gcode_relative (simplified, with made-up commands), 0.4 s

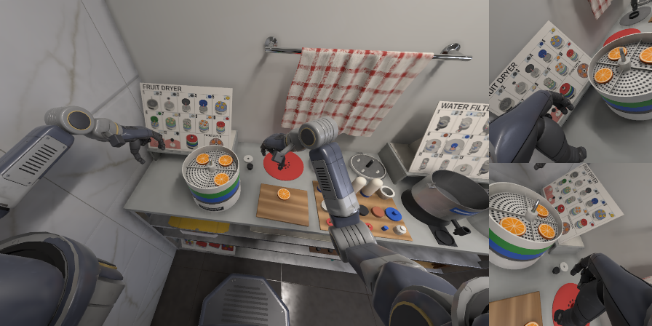R 522 -56 1033, 7 -4 -100, 72 69 2, 46, tips 15 5 125, 15 89 126, 6 43 74, -10 40 66, -22 39 59. L 498 382 1052, 0 0 -100, -90 44 0, 69, tips 15 -5 124, 24 -88 125, 6 -89 125, -10 -40 66, -21 -39 59. Base. Head 5 50. Camera 110 9 1500, 64 6 -77, 9 -100 0

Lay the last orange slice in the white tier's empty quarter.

T1 G91 G1 X-11.0 Y-64.0 Z-45.8 A0.0 B0.0 C0.0 S46.0
T2 G91 G1 X0.0 Y0.0 Z0.0 A0.0 B0.0 C0.0 S68.7
